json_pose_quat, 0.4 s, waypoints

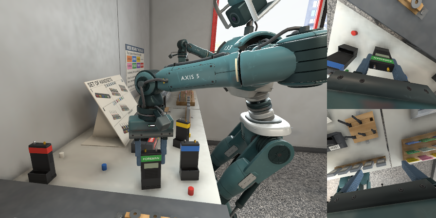R 328 -404 252, -1 0 -100, 0 -100 0, 110. L 370 456 88, 0 0 -100, 96 29 0, 54. Base. Camera 280 882 346, 13 -96 -26, -99 -14 2
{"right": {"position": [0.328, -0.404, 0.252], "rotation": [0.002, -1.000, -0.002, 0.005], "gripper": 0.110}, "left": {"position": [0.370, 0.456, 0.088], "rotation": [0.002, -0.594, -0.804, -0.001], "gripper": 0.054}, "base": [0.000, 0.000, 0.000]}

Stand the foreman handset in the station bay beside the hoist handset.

{"right": {"position": [0.328, -0.403, 0.252], "rotation": [0.002, -1.000, -0.003, 0.005]}, "left": {"position": [0.376, 0.416, 0.132], "rotation": [0.001, -0.555, -0.832, -0.001], "gripper": 0.044}}
